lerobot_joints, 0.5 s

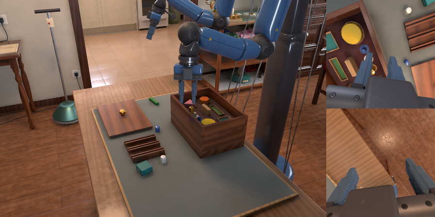R joints 18 2 121 0 -103 0, 471 -343 1022, 32 -11 -94, -31 -95 0, 94. L joints 11 5 108 -10 -107 55, 463 329 967, 6 19 -98, 94 -35 -1, 31. Torso joints 791. Base. Camera 726 1176 1436, -18 -85 -50, -98 21 -2
{"right_j1.pos": 17.9, "right_j2.pos": 1.7, "right_j3.pos": 120.6, "right_j4.pos": -0.1, "right_j5.pos": -102.6, "right_j6.pos": -0.2, "right_grip.pos": 100, "left_j1.pos": 11.0, "left_j2.pos": 5.1, "left_j3.pos": 107.7, "left_j4.pos": -10.3, "left_j5.pos": -107.1, "left_j6.pos": 55.2, "left_grip.pos": 33, "t1.pos": 791.5, "forward.pos": 0.0, "left.pos": 0.0, "turn_left.pos": 0.0}

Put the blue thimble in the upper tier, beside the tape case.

{"right_j1.pos": 17.9, "right_j2.pos": 1.7, "right_j3.pos": 120.7, "right_j4.pos": -0.1, "right_j5.pos": -102.6, "right_j6.pos": -0.2, "right_grip.pos": 100, "left_j1.pos": -2.1, "left_j2.pos": 15.9, "left_j3.pos": 87.9, "left_j4.pos": -15.3, "left_j5.pos": -103.5, "left_j6.pos": 86.8, "left_grip.pos": 33, "t1.pos": 791.5, "forward.pos": 0.1, "left.pos": -0.1, "turn_left.pos": 0.0}
